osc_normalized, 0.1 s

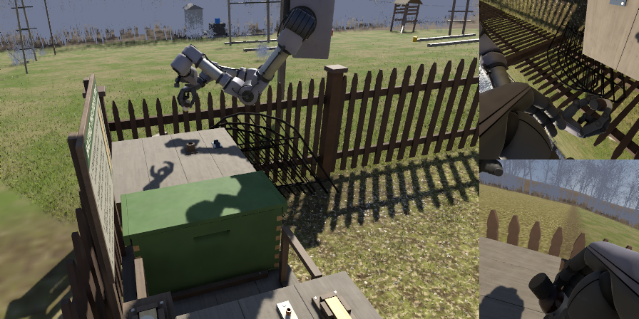R 631 -34 159, 3 47 -88, 89 39 23, 26, tips 15 25 124, 22 66 125, 5 67 125, -12 43 55, -28 40 51. L 603 68 314, 73 -57 -37, 68 63 37, 36, tips 16 -21 124, 23 -73 125, 5 -72 125, -11 -40 66, -27 -38 59. Base. Camera -51 1675 783, 20 -86 -47, -98 -22 -1

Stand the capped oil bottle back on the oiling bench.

[-0.089, -0.029, -0.062, 0.065, 0.072, -0.043, 0.77, 0.000, 0.000, 0.000, 0.000, 0.000, 0.000, 0.000, 0.000, 0.000, 0.000, 0.000, 0.000, 0.000, 0.000, 0.000, 0.000, 0.000, 0.000, 0.000, 0.000, 0.000, 0.23, 0.000, 0.000, 0.000, 0.000, 0.000, 0.000, 0.000, 0.000, 0.000, 0.000, 0.000, 0.000, 0.000, 0.000, 0.000, 0.000, 0.000, 0.000]
